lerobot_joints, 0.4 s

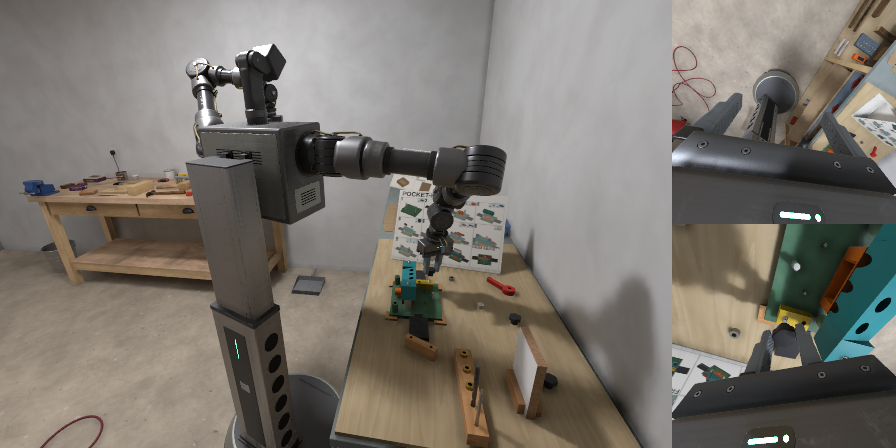R joints 78 84 -112 121 -53 -15 68, 318 -474 101, 9 11 -99, -79 61 0, 32. L joints 149 41 -112 133 -73 44 -144, 359 260 488, 1 0 -100, 57 -82 0, 110. Torso joints 889. Base. Camera -683 -788 691, 76 54 -37, 56 -83 -5
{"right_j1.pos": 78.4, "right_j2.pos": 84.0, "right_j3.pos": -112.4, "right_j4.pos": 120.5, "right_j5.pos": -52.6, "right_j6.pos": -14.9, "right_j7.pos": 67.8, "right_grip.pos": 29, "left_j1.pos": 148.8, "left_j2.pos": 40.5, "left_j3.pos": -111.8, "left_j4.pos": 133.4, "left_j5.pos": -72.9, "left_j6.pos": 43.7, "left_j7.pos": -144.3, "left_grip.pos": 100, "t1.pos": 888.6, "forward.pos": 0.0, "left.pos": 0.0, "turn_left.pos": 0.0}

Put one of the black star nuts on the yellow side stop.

{"right_j1.pos": 77.6, "right_j2.pos": 83.5, "right_j3.pos": -112.7, "right_j4.pos": 120.0, "right_j5.pos": -51.5, "right_j6.pos": -14.8, "right_j7.pos": 67.3, "right_grip.pos": 0, "left_j1.pos": 148.8, "left_j2.pos": 40.5, "left_j3.pos": -111.8, "left_j4.pos": 133.4, "left_j5.pos": -72.9, "left_j6.pos": 43.7, "left_j7.pos": -144.3, "left_grip.pos": 100, "t1.pos": 888.6, "forward.pos": 0.0, "left.pos": 0.0, "turn_left.pos": 0.0}
